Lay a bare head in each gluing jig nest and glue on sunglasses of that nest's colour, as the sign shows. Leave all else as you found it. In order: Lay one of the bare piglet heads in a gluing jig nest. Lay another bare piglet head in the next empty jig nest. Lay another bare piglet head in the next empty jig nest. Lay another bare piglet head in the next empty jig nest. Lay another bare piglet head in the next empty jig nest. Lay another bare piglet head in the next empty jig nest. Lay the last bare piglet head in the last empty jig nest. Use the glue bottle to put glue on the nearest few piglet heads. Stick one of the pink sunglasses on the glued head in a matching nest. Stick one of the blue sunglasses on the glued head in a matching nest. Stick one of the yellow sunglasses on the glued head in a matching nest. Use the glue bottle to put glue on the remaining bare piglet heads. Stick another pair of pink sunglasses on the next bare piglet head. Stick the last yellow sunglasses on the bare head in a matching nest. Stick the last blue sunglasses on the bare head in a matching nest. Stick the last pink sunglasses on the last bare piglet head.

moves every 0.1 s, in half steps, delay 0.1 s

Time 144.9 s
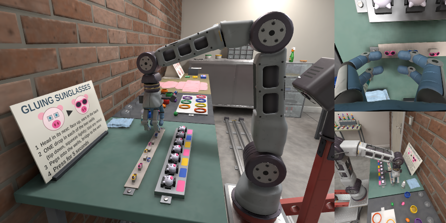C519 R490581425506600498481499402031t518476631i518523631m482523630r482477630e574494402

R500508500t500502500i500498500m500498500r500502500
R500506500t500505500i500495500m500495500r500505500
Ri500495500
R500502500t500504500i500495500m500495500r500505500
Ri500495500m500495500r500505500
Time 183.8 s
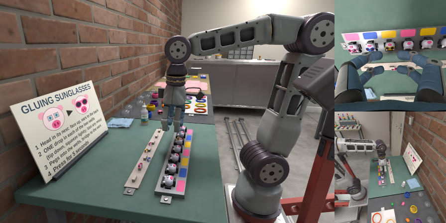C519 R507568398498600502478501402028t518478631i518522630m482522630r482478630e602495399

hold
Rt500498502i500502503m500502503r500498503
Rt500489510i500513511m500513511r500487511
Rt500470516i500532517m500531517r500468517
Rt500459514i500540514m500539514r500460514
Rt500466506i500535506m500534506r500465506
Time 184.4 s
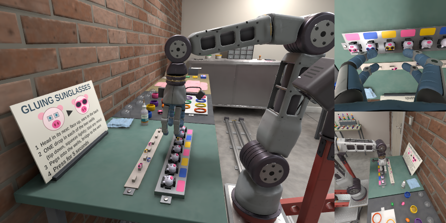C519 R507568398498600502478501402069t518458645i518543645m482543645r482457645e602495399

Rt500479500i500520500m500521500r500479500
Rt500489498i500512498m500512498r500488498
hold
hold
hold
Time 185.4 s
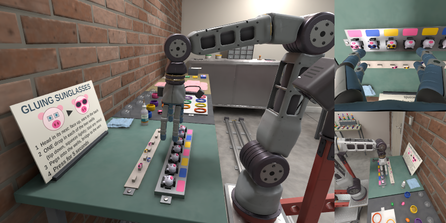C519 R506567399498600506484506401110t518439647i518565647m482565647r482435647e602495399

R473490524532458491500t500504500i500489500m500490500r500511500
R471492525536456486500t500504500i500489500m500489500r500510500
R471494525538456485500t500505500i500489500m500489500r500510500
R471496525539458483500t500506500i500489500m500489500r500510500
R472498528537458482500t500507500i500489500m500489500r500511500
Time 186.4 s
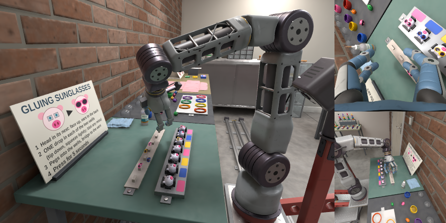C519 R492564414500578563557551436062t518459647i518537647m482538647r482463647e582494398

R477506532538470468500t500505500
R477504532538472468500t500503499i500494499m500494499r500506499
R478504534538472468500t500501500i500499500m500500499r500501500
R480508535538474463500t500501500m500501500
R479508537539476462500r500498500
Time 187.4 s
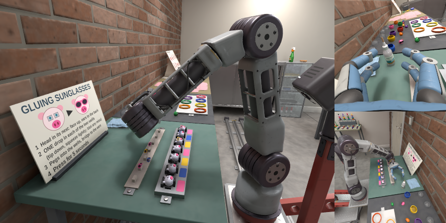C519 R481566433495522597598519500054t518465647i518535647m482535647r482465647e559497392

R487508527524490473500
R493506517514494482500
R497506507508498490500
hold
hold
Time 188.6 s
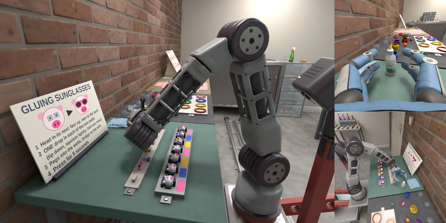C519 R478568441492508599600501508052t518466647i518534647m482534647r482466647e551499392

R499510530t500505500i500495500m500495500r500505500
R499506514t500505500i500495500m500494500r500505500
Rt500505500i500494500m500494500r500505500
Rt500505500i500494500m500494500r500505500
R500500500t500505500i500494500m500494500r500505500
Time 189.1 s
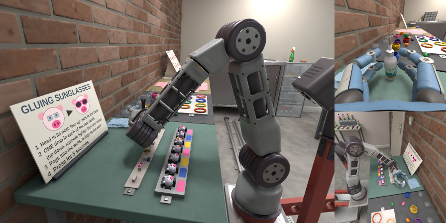C519 R477570446491508599600500509036t518474647i518526647m482526647r482474647e551500394

Rt500505500i500494500m500494500r500505500
Rt500505500i500494500m500494500r500505500
Rt500505500i500494500m500499500r500501500
Rt500505500i500494500m500500499
Rt500505500i500494500r500500499
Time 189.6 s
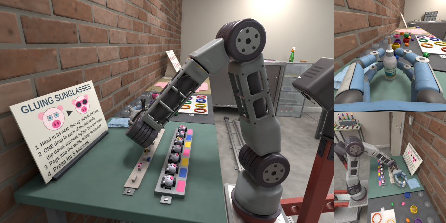C519 R477570446491508599600500509020t518482647i518517647m482523648r482476647e551500394

Rt500505500i500494500
Rt500501499i500499499m500498499r500502499
Rt500504498i500494497m500492498r500508498
Rt500507496i500488494m500487496r500514496
Rt500510496i500485494m500484495r500516495
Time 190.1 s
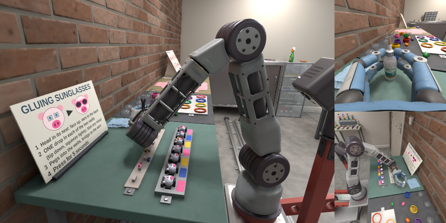C519 R477570446491508599600500509014t518485646i518514646m482522646r482477647e551500394

hold
hold
R500496500t500508497i500488495m500487496r500513496
R500488500499500502500t500507498i500489496m500489497r500512497
R500470496498500506500t500506498i500490497r500511497
R500458485492498514500i500491497m500490497r500510497
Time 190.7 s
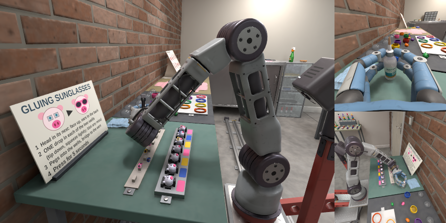C519 R477569446491509599600501509012t518485646i518513646m482521646r482477647e551499394

R500468451476490538500t500506498
R500486418461484562500i500492497m500491497
R502494402449484574500t500505498r500509497
R504492403445488575500
R510486405439492573500r500509498
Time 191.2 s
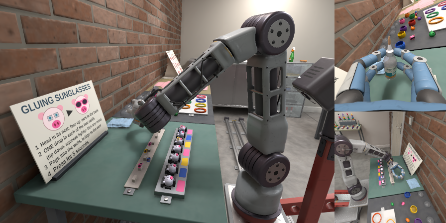C519 R477564430473529592588545511013t518485646i518514646m482522646r482477646e568495394

R514482409435496571500m500491498
R519478415430500569500
R523476421427504566500
R528474429424508562500
R534474436421512557500
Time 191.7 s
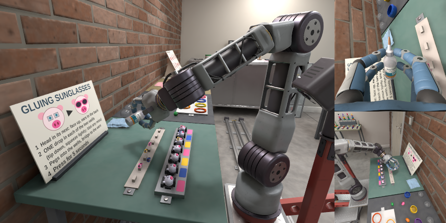C519 R481560407448553566547583470013t518485646i518514646m482522647r482477647e592494402

R537478444419516554500
R541482452416520550500
R544492459411524545500
R546500465410526538500
R549514470410530531500
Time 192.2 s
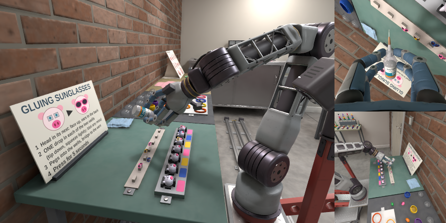C519 R490556394431563536508556418013t518485646i518514646m482522647r482477647e616499414

R545522473418530523500
R531524480443522514500
R517516490470512505500
R506510496488504502500
hold
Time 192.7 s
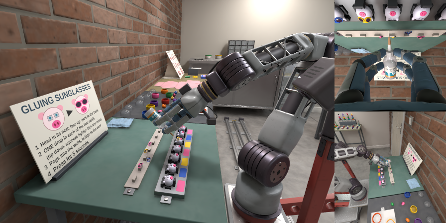C519 R499560388425565514483501402013t518485646i518514646m482522647r482477647e630505420

hold
R500500500501500498500
hold
hold
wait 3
R498512499
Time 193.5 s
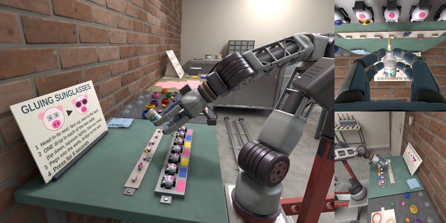C519 R499561388426566513482500402013t518485646i518514646m482522647r482477647e630505420

R498522499
R498520499
hold
R500502500498500499500
R500500500
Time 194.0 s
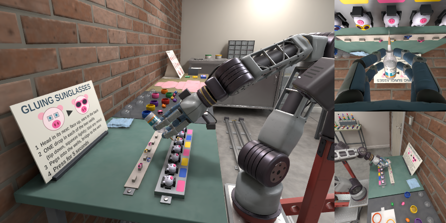C519 R499564388426566513482500402013t518485646i518514646m482522647r482477647e629505419

hold
hold
Rt500508497i500488495m500487495r500514495
Rt500509497i500486495m500485495r500516495
Ri500486494m500484494
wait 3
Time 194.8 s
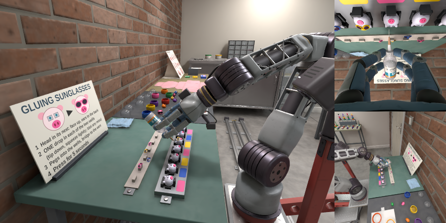C519 R499564388426566513482499402012t518485646i518513646m482521646r482478647e629505419

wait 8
R499498491t500508497i500489496m500487496r500514496
R497498486t500507497i500490496m500488496r500512496
R498500488i500491497m500489497
R500500496t500506498m500490497r500511497
Ri500492497r500510497
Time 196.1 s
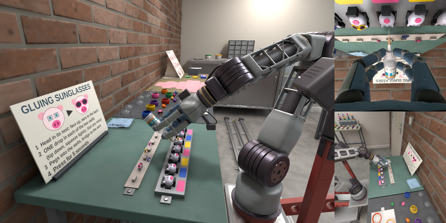C519 R499564386426566513482499402012t518485646i518513646m482521647r482478647e628504420

Rm500490497
Rt500505498i500492497m500491497
Rt500508496i500488495m500486495r500514495
Rt500510496i500486494m500485494r500515495
hold
Rm500485495r500515495
hold
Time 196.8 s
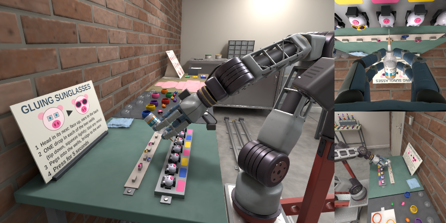C519 R499564386426566513482499402012t518485646i518513646m482521646r482478646e628504420

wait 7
R498500484t500508498i500488496m500487496r500513496
R493500469t500507497i500490496m500488496r500512496
R490502455t500506498m500489497r500511497
R489500453i500491497m500490497r500510497
R491502462
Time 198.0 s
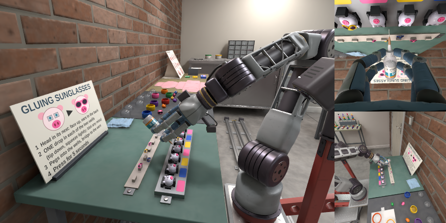C519 R497564380426566513482499402012t518485646i518513646m482521646r482478646e622502421

R495500479t500505498i500492497
R498500493499500502500m500491497r500509497
hold
hold
hold
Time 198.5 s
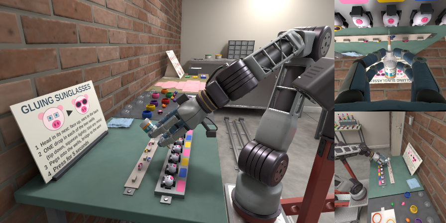C519 R496564375425565513482499402013t518485646i518514647m482522646r482477646e617501421

Ri500493497r500509498
R502498501
hold
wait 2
Rt500508497i500488496m500487496r500514496
Rt500509496i500487495m500486495r500515495
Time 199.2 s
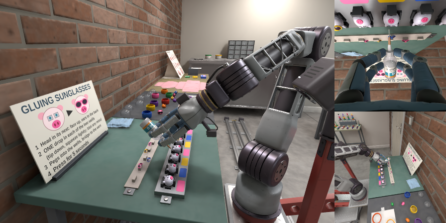C519 R497564375425565513482499402013t518485646i518514646m482521646r482477647e617501422

Rm500485495
Ri500487495
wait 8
R499500491t500507497i500488495m500487496r500513496
R497500486503498499500t500507498i500490496m500488497r500512497
R496500488t500506498m500489497r500511497
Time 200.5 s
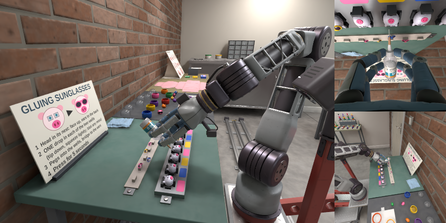C519 R497564375425565513482499402012t518486646i518513646m482521646r482478647e617501422

R500500496500500500500i500491497m500490497r500510497
Rt500506498i500492497
Rt500505498r500510497
Rm500491497r500509497
Rt500508497i500488496m500487496r500513496
Ri500488495m500486495r500514495
Rt500509497
Ri500488495
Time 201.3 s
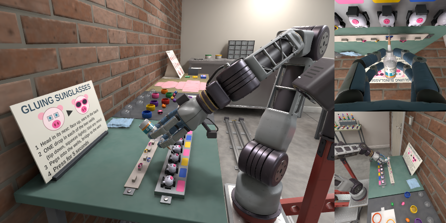C519 R496564373426565513483500402012t518485646i518513646m482521646r482478646e615500422

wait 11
R496500483t500507497i500489496m500488496r500512496
R492500467i500490496m500489496r500511497
R489500451t500506498i500491497m500489497r500510497
R490498449m500490497
R492498460i500492497
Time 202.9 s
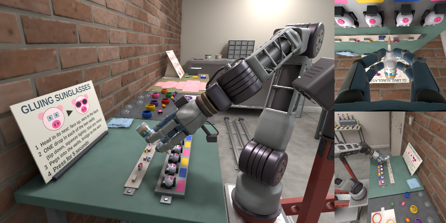C519 R495564366426565513483500402012t518485646i518514647m482521646r482478647e610498420

R495498479t500506498m500491497r500509498
R498498493t500505498
hold
hold
Rt500508497i500489496m500487496r500513496
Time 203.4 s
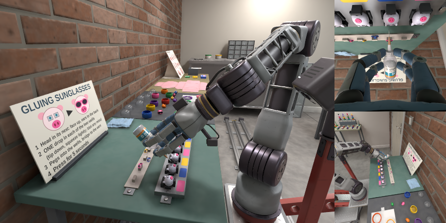C519 R494563362426565513483500402013t518485646i518514647m482521646r482477647e606497418

Rt500509496i500488495r500514495
Rm500486495
Ri500487495
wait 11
R499502491t500507497i500489495m500488496r500512496
R499504487498500499500t500506498i500490496r500511497
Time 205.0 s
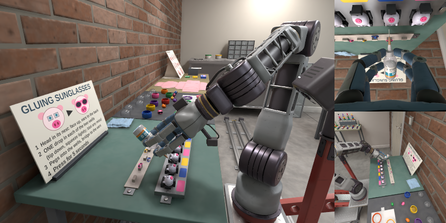C519 R494563362426565513483500402012t518486646i518513646m482521646r482478646e606497418

R498502488m500489497r500510497
R500500496t500506498i500491497m500490497
Ri500492497r500509497
Rt500506498m500491497
hold
Rt500508497i500489496m500487496r500513496
Rt500509497i500488495r500514496
